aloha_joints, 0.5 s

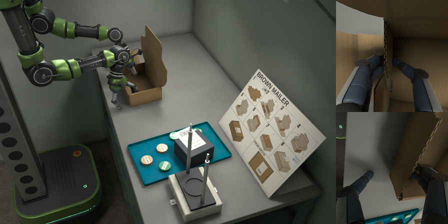R joints -13 -2 90 -10 -110 -10, 440 -163 833, 31 1 -95, 87 41 28, 83, tips 0 -50 146, 12 49 147, -12 50 147. L joints -18 7 75 29 -59 88, 548 55 821, 35 15 -93, -2 -99 -17, 0, tips 0 6 143, 12 -9 145, -12 -6 145. Torso joints 751. Base. Camera 175 -1364 1814, 28 70 -66, 93 -37 0
[-0.316, 0.117, 1.311, 0.507, -1.036, 1.534, 0.00, 0.000, 0.006, 0.143, 0.012, -0.009, 0.145, -0.012, -0.006, 0.145, -0.234, -0.037, 1.565, -0.183, -1.911, -0.177, 0.66, 0.000, -0.050, 0.146, 0.012, 0.049, 0.147, -0.012, 0.050, 0.147, 0.751, 0.000, 0.000, 0.000]

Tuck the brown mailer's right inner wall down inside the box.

[-0.306, 0.130, 1.253, 0.525, -1.033, 1.511, 0.00, 0.000, -0.017, 0.129, 0.012, 0.015, 0.134, -0.012, 0.015, 0.135, -0.255, 0.020, 1.491, -0.625, -1.750, -0.901, 0.69, 0.000, -0.050, 0.146, 0.012, 0.050, 0.147, -0.012, 0.053, 0.146, 0.750, 0.000, 0.000, 0.000]
